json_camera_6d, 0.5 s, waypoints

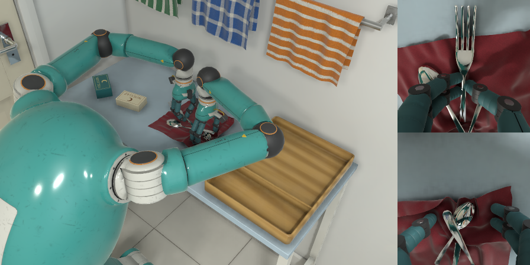R 26 9 1386, -2 74 67, -66 50 -56, 79, tips 0 -49 146, 12 47 147, -12 47 147. L -50 -63 1461, 0 73 68, 82 -38 42, 1, tips 0 9 145, 12 -9 146, -12 -9 147. Base. Camera 966, 1 -73 -68
{"right": {"position": [0.026, 0.009, 1.386], "rotation": [0.752, 0.452, -0.480, -0.659, 0.497, -0.564], "gripper": 0.079, "thumb": [0.000, -0.049, 0.146], "index": [0.012, 0.047, 0.147], "middle": [-0.012, 0.047, 0.147]}, "left": {"position": [-0.050, -0.063, 1.461], "rotation": [-0.569, -0.559, 0.603, 0.823, -0.384, 0.419], "gripper": 0.001, "thumb": [0.000, 0.009, 0.145], "index": [0.012, -0.009, 0.146], "middle": [-0.012, -0.009, 0.147]}, "base": [0.000, 0.000, 0.000]}

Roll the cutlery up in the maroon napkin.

{"right": {"position": [0.026, 0.014, 1.390], "rotation": [0.752, 0.451, -0.481, -0.659, 0.491, -0.570], "gripper": 0.081, "thumb": [0.000, -0.050, 0.146], "index": [0.012, 0.048, 0.146], "middle": [-0.012, 0.047, 0.146]}, "left": {"position": [-0.054, -0.066, 1.466], "rotation": [-0.569, -0.560, 0.603, 0.822, -0.383, 0.420], "gripper": 0.000, "thumb": [0.000, -0.016, 0.131], "index": [0.012, 0.011, 0.137], "middle": [-0.012, 0.012, 0.136]}, "base": [0.000, 0.000, 0.000]}
